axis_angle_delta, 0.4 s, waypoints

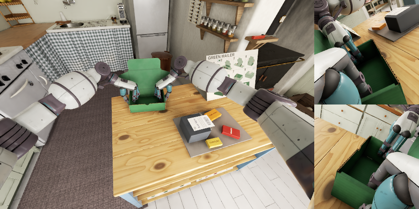R 785 -185 36, -14 6 -99, 5 100 5, 3, tips 22 40 152, 28 64 153, 5 63 153. L 801 4 50, -11 -17 -98, 7 98 -18, 17, tips 22 -19 153, 29 -55 152, 6 -57 153. Base. Head -13 45. Camera 221 -18 571, 69 -16 -71, -22 -97 0

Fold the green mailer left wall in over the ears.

right position: 0.1 0.2 0.0; rotation: 0.81 0.02 0.58 0.6; gripper: 0.0; thumb: -0.1 2.9 -1.1; index: 0.1 -1.9 -0.9; middle: 0.1 -0.6 -0.3
left position: 0.0 0.7 -1.2; rotation: -0.71 0.70 0.03 4.0; gripper: 0.2; thumb: 0.1 -1.9 -0.2; index: -0.1 0.8 -0.4; middle: 0.0 0.5 -0.3
base: 0.0 0.0 0.0
head: -0.2 0.0
